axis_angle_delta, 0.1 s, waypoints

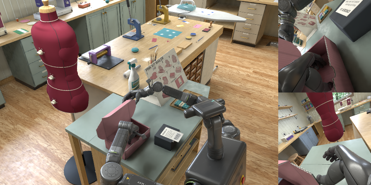R 702 -183 976, 4 87 -50, 100 -4 0, 55, tips 15 12 124, 21 82 126, 4 82 126, -13 82 121, -27 84 110. L 569 -47 858, 20 3 -98, -21 98 -1, 54, tips 15 -13 125, 21 -82 125, 4 -81 125, -13 -82 122, -27 -83 110. Base. Camera -92 731 1920, 50 -65 -58, -80 -60 -2

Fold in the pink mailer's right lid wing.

right position: -5.3 0.8 -0.5; rotation: 0.71 0.56 0.43 0.2; gripper: 5.4; thumb: 0.0 0.0 0.0; index: 0.0 0.0 0.0; ring: 0.0 0.0 0.0; little: 0.0 0.0 0.0
left position: -0.1 0.1 -1.5; rotation: 0.56 0.81 -0.19 0.7; gripper: 3.9; thumb: 0.5 -0.7 0.0; index: 0.0 0.1 0.0; middle: 0.0 0.0 0.0; ring: 0.0 0.0 0.0; little: 0.0 0.1 0.0
base: 0.0 0.0 0.0
